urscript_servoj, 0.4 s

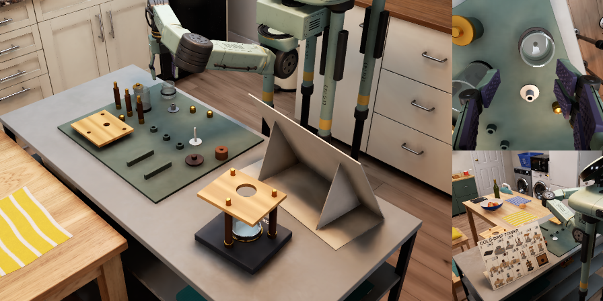R joints -2 110 81 117 68 89 -2, 430 -359 918, 0 0 -100, -91 42 0, 66. Torso joints 613. Base. Camera 1470 1071 1828, -56 -59 -58, -72 69 -1
servoj([-0.0328, 1.9141, 1.4072, 2.0500, 1.1923, 1.5556, -0.0399])
rq_move(115)
set_torso([0.613])
set_base([0.000, 0.000, 0.0000])

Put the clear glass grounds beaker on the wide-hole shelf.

servoj([0.0209, 1.9046, 1.4432, 2.0626, 1.2170, 1.5196, -0.0932])
set_base([0.000, 0.000, 0.0002])
